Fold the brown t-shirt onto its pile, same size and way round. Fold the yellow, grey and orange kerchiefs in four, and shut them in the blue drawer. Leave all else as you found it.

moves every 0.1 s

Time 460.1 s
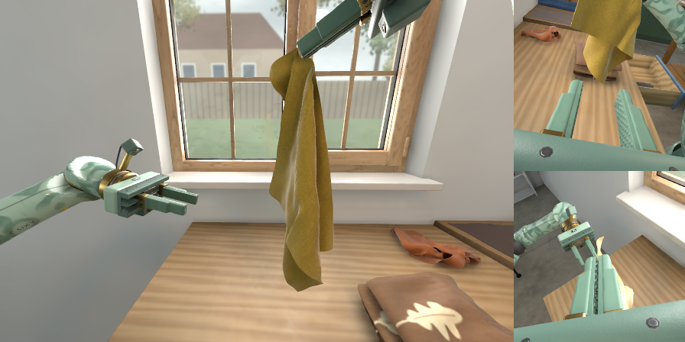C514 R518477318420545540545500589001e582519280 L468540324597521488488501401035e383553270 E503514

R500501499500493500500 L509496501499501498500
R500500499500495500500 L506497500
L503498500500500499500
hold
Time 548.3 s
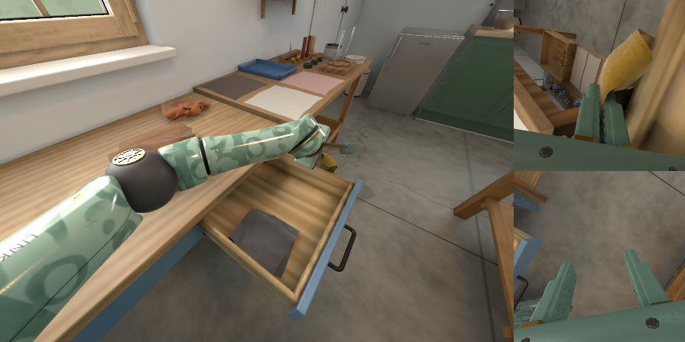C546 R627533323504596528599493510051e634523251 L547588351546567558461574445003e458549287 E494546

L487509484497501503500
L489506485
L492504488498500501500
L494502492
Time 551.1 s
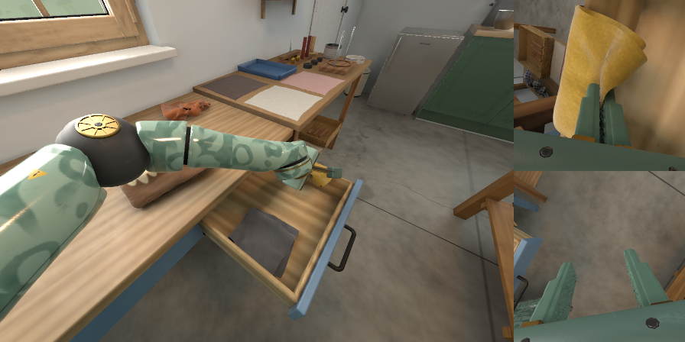C546 R627533323504596528599493510051e634523251 L539601340543573553457568441003e452536289 E494546

L493516490
L492514489499500502500
L491513489
L490512488498500501500
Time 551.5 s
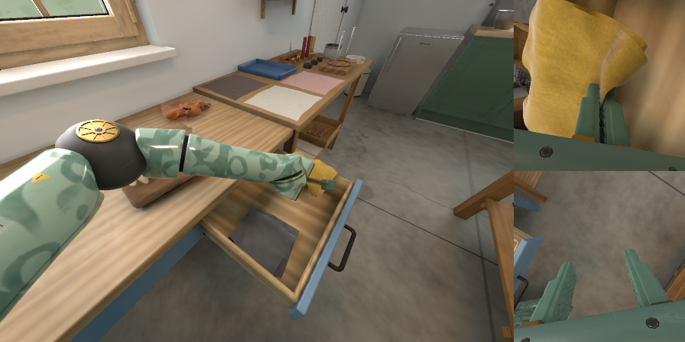C546 R627533323504596528599493510051e634523251 L537606337541575552456566440003e450538289 E494546

L490511488
L490510487499500501500
L489510486
L489509484499500501500
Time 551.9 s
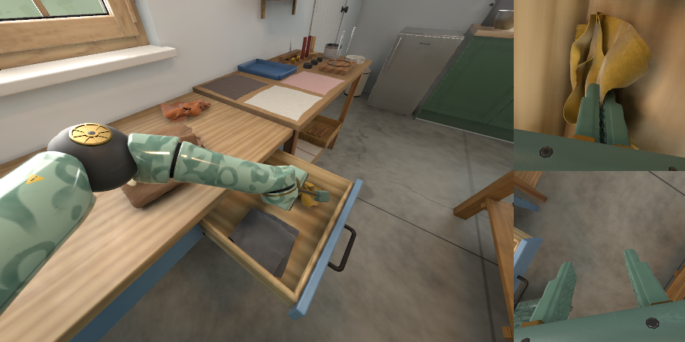C546 R627533323504596528599493510051e634523251 L532611330540576551455565439003e446539289 E494546

L488508484499500501500
L489507486499500501500
L490506487499500501500
L492504489
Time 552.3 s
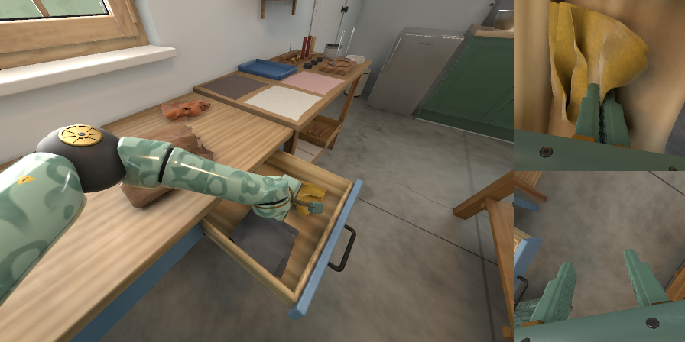C546 R627533323504596528599493510051e634523251 L527614325539577550454563437003e442540290 E494546

L495502492
L497500496
hold
hold
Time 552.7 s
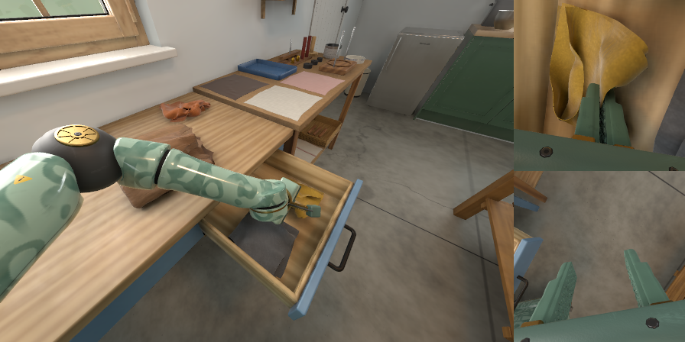C546 R627533323504596528599493510051e634523251 L526615323539577549454563437003e441540290 E494546

hold
hold
hold
hold
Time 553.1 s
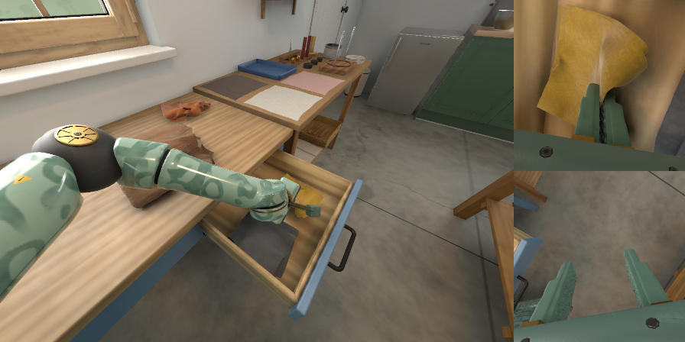C546 R627533323504596528599493510051e634523251 L526615323539577550454563437003e441540290 E494546

hold
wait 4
L500500500500500500513
hold
hold
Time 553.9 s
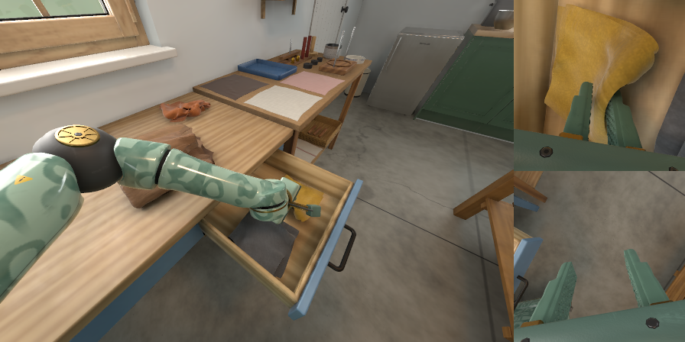C546 R627533323504596528599493510051e634523251 L526615323539578549454563437016e441540290 E494546

L500499499
L499498497
L496495495
L493492493
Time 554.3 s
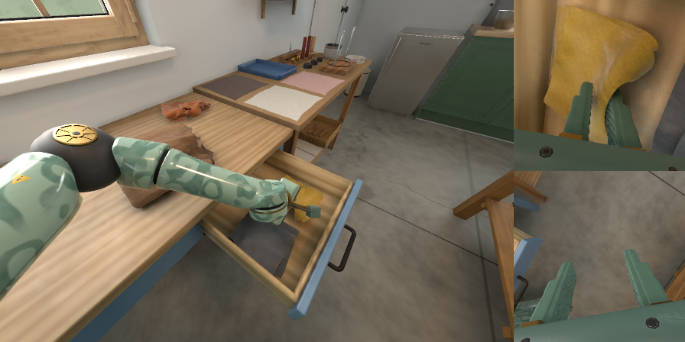C546 R627533323504596528599493510051e634523251 L526614323539578549454563437016e440539290 E494546

L491488489
L490485487499500501500
L490481488498500502500
L491478489497500503506e495474498
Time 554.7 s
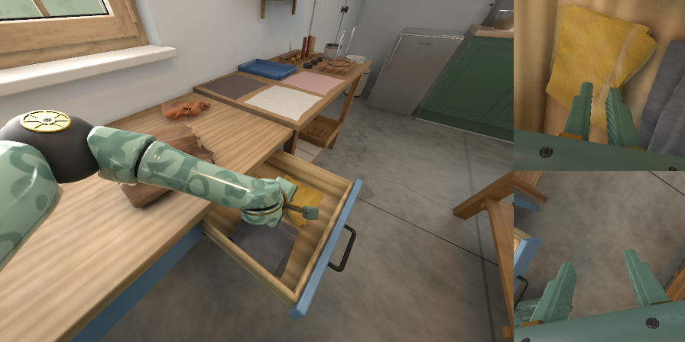C546 R627533323504596528599493510051e634523251 L522609318539578549454562437016e436534289 E494546

L492476490495500504500
L492475492493500505504
L492473493493500506500
L493472493493500506504
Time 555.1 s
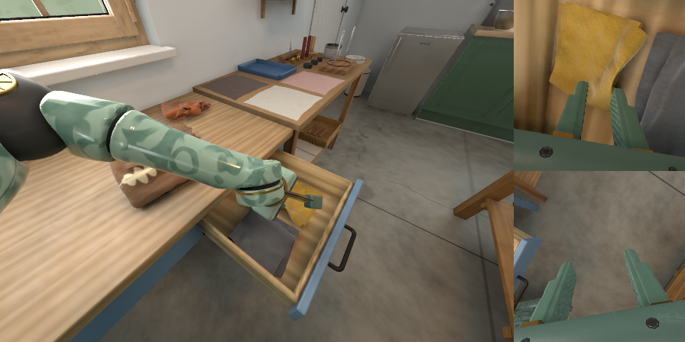C546 R627533323504596528599493510051e634523251 L519599315534584543451555432024e435522287 E494546

L493472493493500505500
L492473494494500505500
L491474494495501504500
L491473494496501503505
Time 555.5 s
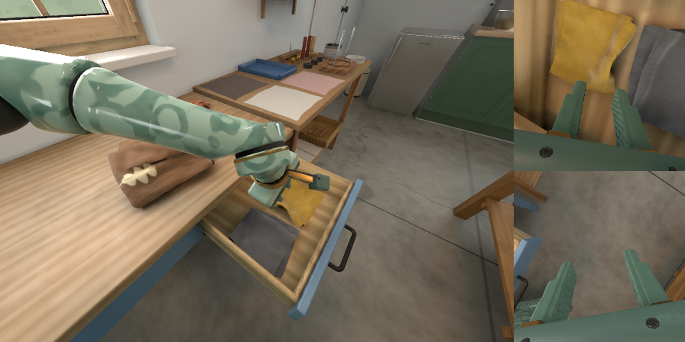C546 R627533323504596528599493510051e634523251 L515586312527590534446544428028e433513285 E494546

L490474494496500503500
L489474495497500503500
L487474496497500503500
L486474497497500502503
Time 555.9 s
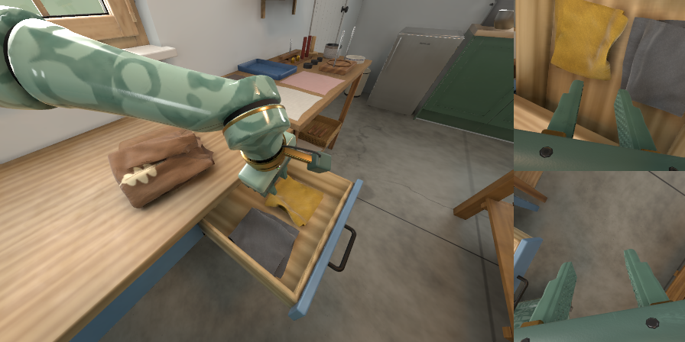C546 R627533323504596528599493510051e634523251 L511575310524592530445538426033e429506282 E494546

L486474497497500502500
L486475497497500502500
L485475497497500503500
L484476496497500503504
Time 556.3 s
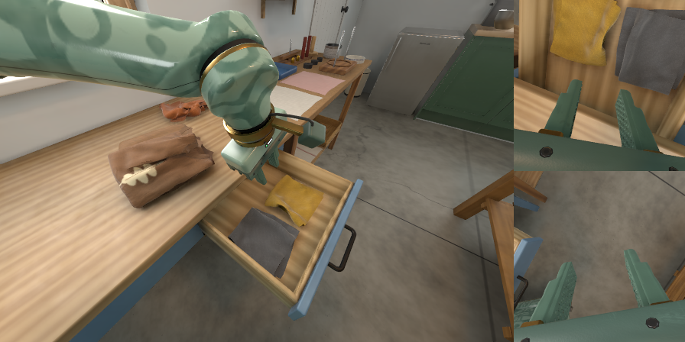C546 R627533323504596528599493510051e634523251 L505565309521594526444533424036e424501278 E494546

L484476495498500502500
L484477495498498502500
L483478495498496503500
L482478495499495503500
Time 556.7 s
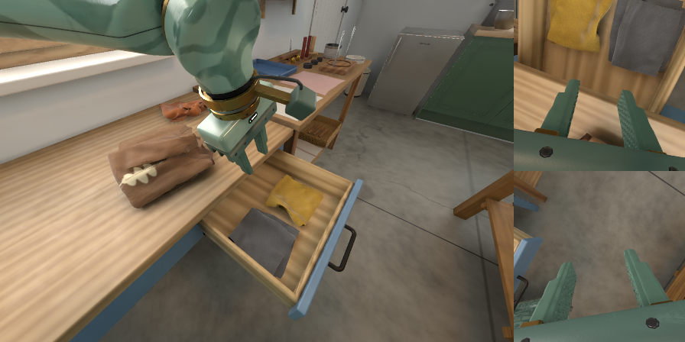C546 R627533323504596528599493510051e634523251 L498555307517596523445529422040e420496273 E494546

L482478495500494503500e493483485
L481479495500494503504
L481479494500494503500
L480480493500494503500
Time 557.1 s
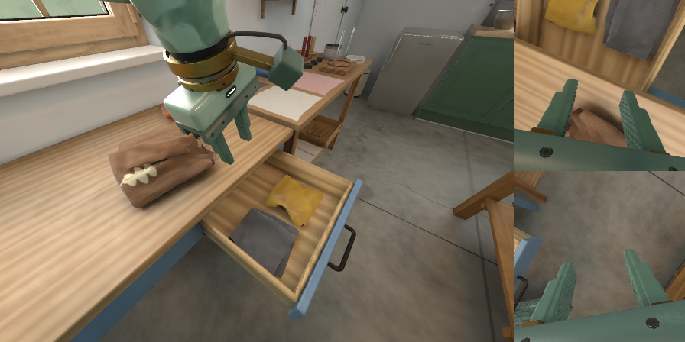C546 R627533323504596528599493510051e634523252 L490547305511596524450527417044e416490267 E494546

L480480493500493503500e489495490
L479481492499493503504e487501494
L478481493499494503500e487501494
L479482493500494502500e488501494
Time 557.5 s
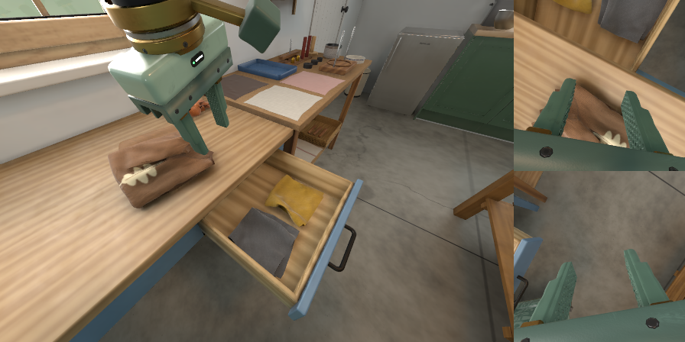C546 R627533323504596528599493510051e634523251 L481538302506597525457525413048e411489263 E494546

L481484493500495502500e489502495
L484488494500496502500e492501496
L488491496500497502500e495498495
L493494497500498501500
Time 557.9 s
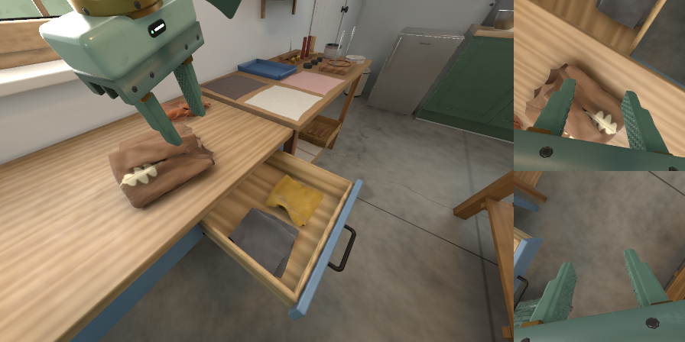C546 R627533323504596528599493510051e634523251 L474533300502597525462524410048e407489261 E494546

hold
hold
hold
L500499499
B501500503
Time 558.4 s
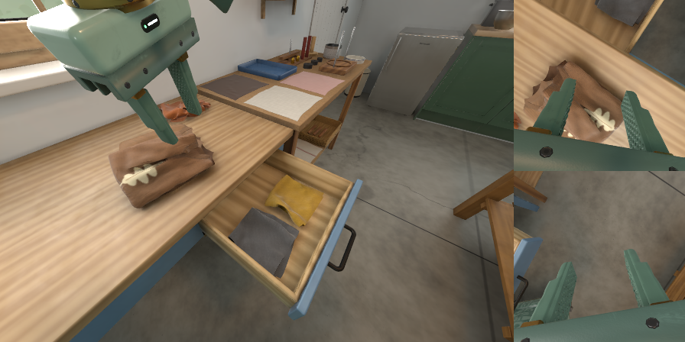C546 R627533323504596528599493510051e634523251 L474533299501597525463523410048e407489261 E494546

B503500512
B505501526
B508502540
B511502552
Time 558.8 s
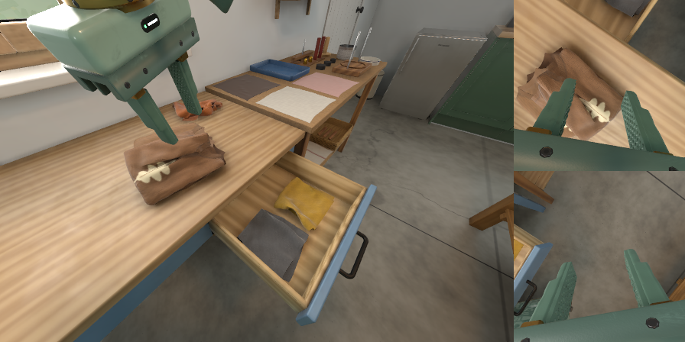C546 R627533323503596528599494510051e634523252 L474533299501597525463523410048e406489261 E494546

B514502562
B515503570
B516504575
B517504578
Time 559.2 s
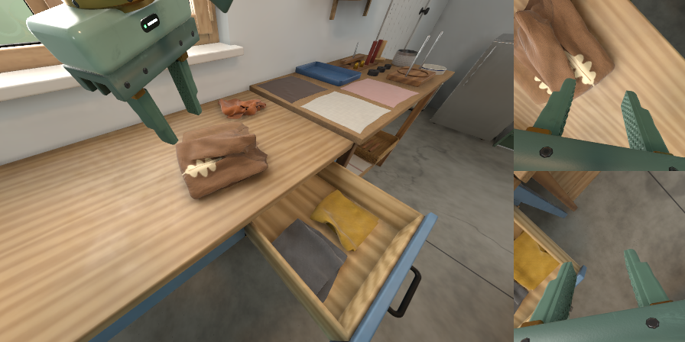C546 R627533323503596528599494510051e634523251 L474533299501597525463523410048e406489261 E494546

B517503577
B516503575
B514503568
B512503559
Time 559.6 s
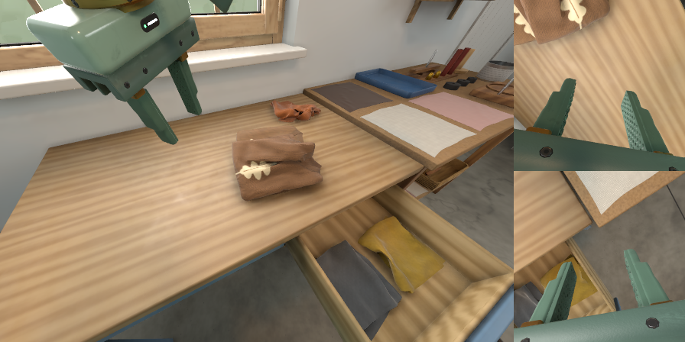C546 R627533323504596528599493510051e634523251 L474533299501597525463523410048e407489260 E494546

B511502550
B509502538
B505501524
B502500510
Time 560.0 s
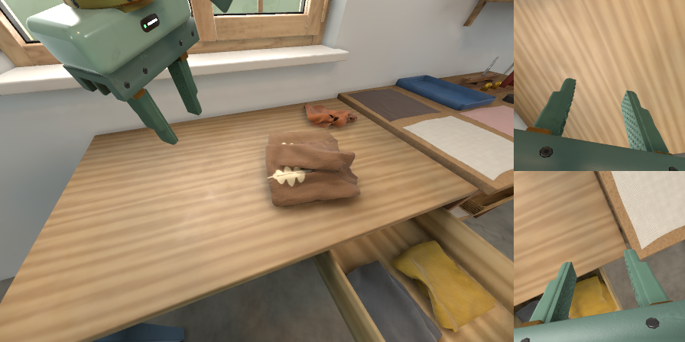C546 R627533323504596528599493510051e634523251 L474533299501597525463523410048e407489260 E494546

hold
L501499499500499501500
hold
L499499499500500500500
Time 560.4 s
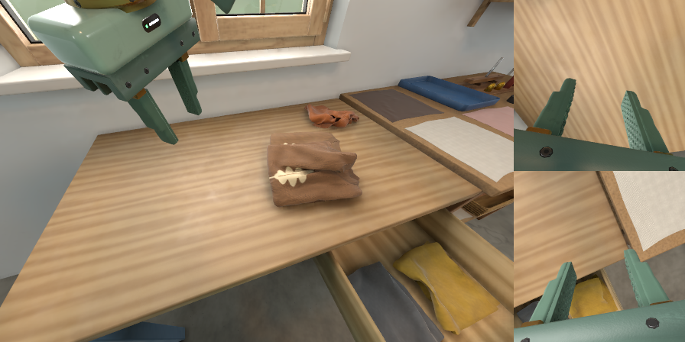C546 R627533323504596528599493510051e634523251 L474533299500597525464523410048e407489261 E494546

hold
hold
hold
E492498
E470491
